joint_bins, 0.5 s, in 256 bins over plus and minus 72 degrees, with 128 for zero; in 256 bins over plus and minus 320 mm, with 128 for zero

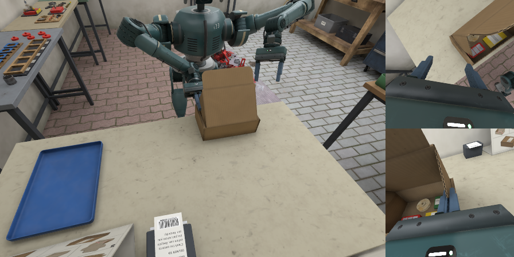R joints 115 25 -133 128 -164 83 128, 516 -106 104, 96 1 -28, 1 -100 0, 2. L joints 138 53 -123 120 -89 56 15, 489 183 192, 58 -21 -79, -68 -65 -33, 78. Torso joints 251. Base. Camera 1097 -268 618, -67 15 -73, 21 98 1

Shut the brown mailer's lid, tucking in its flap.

128 128 128 128 128 128 128 0 120 94 143 68 171 172 49 181 128 128 128 128
